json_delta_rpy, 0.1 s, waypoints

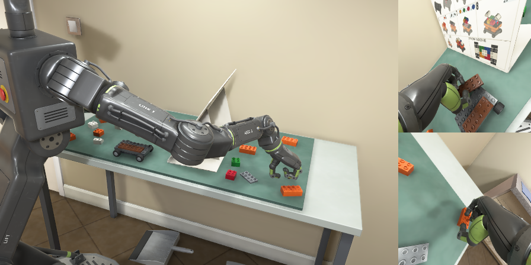R 558 -551 54, -2 1 -100, 71 -71 -2, 11, tips 18 29 106, 18 65 108, 6 44 74, -10 40 66, -21 39 59. L 386 -42 82, 0 0 -100, -100 -2 0, 7, tips 17 -31 107, 18 -63 108, 6 -44 65, -10 -42 58, -22 -41 52. Base. Camera -325 -980 693, 65 61 -45, 69 -72 4

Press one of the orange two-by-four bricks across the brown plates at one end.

{"right": {"position": {"x": 21.9, "y": -27.6, "z": -2.5}, "rotation": {"roll": -1.0, "pitch": -0.4, "yaw": -5.8}, "grip": 0.12, "thumb": {"thumb_x": 0.0, "thumb_y": 0.6, "thumb_z": 0.1}, "index": {"index_x": 0.0, "index_y": 0.0, "index_z": -0.1}, "middle": {"middle_x": 0.0, "middle_y": 0.0, "middle_z": 0.1}, "ring": {"ring_x": -0.1, "ring_y": 0.0, "ring_z": -0.1}, "little": {"little_x": -0.4, "little_y": 0.9, "little_z": -1.2}}, "left": {"position": {"x": -4.5, "y": -1.8, "z": -3.8}, "rotation": {"roll": 0.0, "pitch": 0.2, "yaw": -0.1}, "grip": 0.00, "thumb": {"thumb_x": 0.1, "thumb_y": -4.6, "thumb_z": -1.9}, "index": {"index_x": 0.8, "index_y": 4.5, "index_z": -2.0}, "middle": {"middle_x": 0.0, "middle_y": 0.0, "middle_z": 0.1}, "ring": {"ring_x": 0.0, "ring_y": 0.0, "ring_z": 0.1}, "little": {"little_x": 0.4, "little_y": 0.1, "little_z": -0.2}}, "base": {"forward": 0.2, "left": -0.2, "turn_left": 0.0}}
